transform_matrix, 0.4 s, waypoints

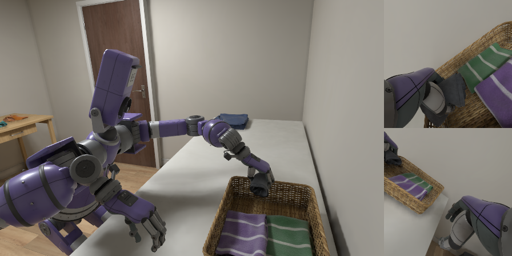R 458 -298 967, 17 0 -99, 99 0 17, 47, tips 15 16 124, 21 77 125, 4 78 125, -12 78 121. L 694 139 888, 9 0 -100, -100 0 -9, 20, tips 15 -30 125, 21 -64 125, 4 -65 125, -13 -60 122. Base. Camera 738 -693 1393, -34 89 -30, 94 34 -5
right matrix: -0.003 0.986 0.170 0.458 1.000 0.003 -0.003 -0.298 -0.003 0.170 -0.986 0.967; gripper: 0.047; thumb: 0.015 0.016 0.124; index: 0.021 0.077 0.125; middle: 0.004 0.078 0.125; ring: -0.012 0.078 0.121
left matrix: 0.004 -0.996 0.087 0.694 -1.000 -0.004 0.002 0.139 -0.002 -0.087 -0.996 0.888; gripper: 0.020; thumb: 0.015 -0.030 0.125; index: 0.021 -0.064 0.125; middle: 0.004 -0.065 0.125; ring: -0.013 -0.060 0.122
base: 0.000 0.000 0.000

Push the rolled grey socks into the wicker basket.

right thumb: 0.015 0.015 0.124; index: 0.021 0.078 0.126; middle: 0.005 0.078 0.125
left matrix: 0.005 -0.997 0.072 0.697 -1.000 -0.005 0.000 0.136 0.001 -0.072 -0.997 0.856; gripper: 0.019; thumb: 0.014 -0.030 0.124; ring: -0.013 -0.061 0.122
